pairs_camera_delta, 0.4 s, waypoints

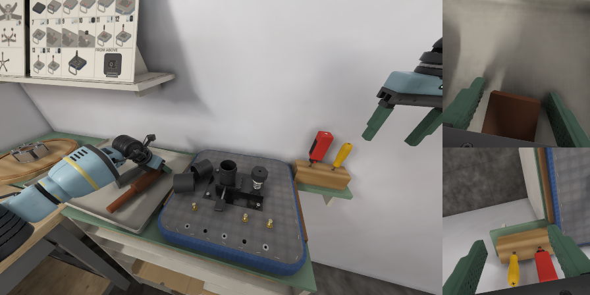R 363 -23 315, -1 81 59, -97 -15 19, 70. L -268 95 674, 21 46 86, 90 26 -35, 70. Base. Head 0 35. Camera 486, 0 -82 -57

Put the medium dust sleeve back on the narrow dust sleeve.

R: position x=+0 y=+0 z=+0 | L: position x=-16 y=-22 z=-91 rotation rx=+1.6 ry=+17.6 rz=+19.8 | base forward=+0 left=+0 turn_left=+0.0 | head pan=-0.1 tilt=+0.1
